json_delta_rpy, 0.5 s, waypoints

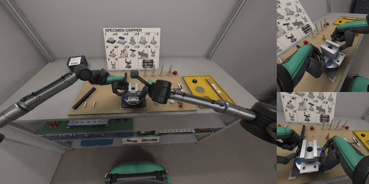R 478 -42 74, 21 41 -89, 90 -44 1, 0, tips 18 37 107, 19 56 107, 6 44 64, -10 41 57, -22 40 52. L 480 48 75, -25 -38 -89, -83 56 0, 0, tips 18 -36 106, 19 -55 108, 7 -43 70, -10 -41 62, -22 -40 56. Base. Head -3 40. Camera 148 -4 455, 67 -4 -75, -5 -100 1

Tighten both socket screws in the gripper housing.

{"right": {"position": {"x": -1.1, "y": 0.0, "z": -1.1}, "rotation": {"roll": -0.2, "pitch": 0.2, "yaw": -0.7}, "grip": 0.02, "thumb": {"thumb_x": -0.1, "thumb_y": -3.2, "thumb_z": -0.4}, "index": {"index_x": -0.2, "index_y": 2.1, "index_z": 0.4}, "middle": {"middle_x": 0.0, "middle_y": -1.0, "middle_z": 2.0}, "ring": {"ring_x": 0.0, "ring_y": -1.0, "ring_z": 1.0}, "little": {"little_x": 0.0, "little_y": -1.0, "little_z": 1.0}}, "left": {"position": {"x": -3.3, "y": 1.5, "z": -0.7}, "rotation": {"roll": 0.0, "pitch": -0.1, "yaw": -0.8}, "grip": 0.02, "thumb": {"thumb_x": -0.3, "thumb_y": 2.4, "thumb_z": -0.1}, "index": {"index_x": -0.2, "index_y": -3.3, "index_z": -0.3}, "middle": {"middle_x": 0.0, "middle_y": 0.0, "middle_z": -0.1}, "ring": {"ring_x": -0.1, "ring_y": -0.2, "ring_z": 0.5}, "little": {"little_x": 0.5, "little_y": 0.0, "little_z": 0.6}}, "base": {"forward": -0.1, "left": 0.1, "turn_left": 0.0}}
